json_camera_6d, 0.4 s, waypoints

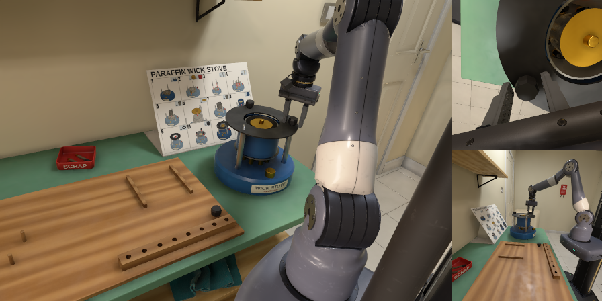R 209 -92 1041, -11 85 52, -88 -32 34, 40. Base. Camera 650, 10 -85 -51
{"arm": {"position": [0.209, -0.092, 1.041], "rotation": [-0.455, 0.425, -0.782, -0.884, -0.320, 0.340], "gripper": 0.040}, "base": [0.000, 0.000, 0.000]}

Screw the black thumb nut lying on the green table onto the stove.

{"arm": {"position": [0.209, -0.092, 1.041], "rotation": [-0.456, 0.424, -0.783, -0.884, -0.321, 0.341], "gripper": 0.021}, "base": [0.000, 0.000, 0.000]}
